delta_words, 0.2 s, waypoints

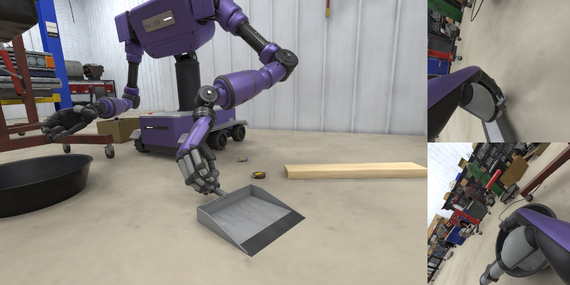R -676 70 1065, 56 11 -82, -83 18 -53, 168, tips 26 -19 216, 37 182 218, 7 183 219, -22 184 213, -49 181 180. L -31 313 766, 43 87 -25, 77 -20 61, 16, tips 27 -61 217, 37 -105 219, 6 -102 219, -21 -99 213, -49 -104 191. Camera 371, -1 20 98, 100 6 0

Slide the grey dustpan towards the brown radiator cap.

R right 0 tipaway 0t500500500i500500500m500500500r500500500l500500500 L left 2 up 3 away 1 tipaway 0 close 15t503469489i499515495m501513495r500500500l500500500
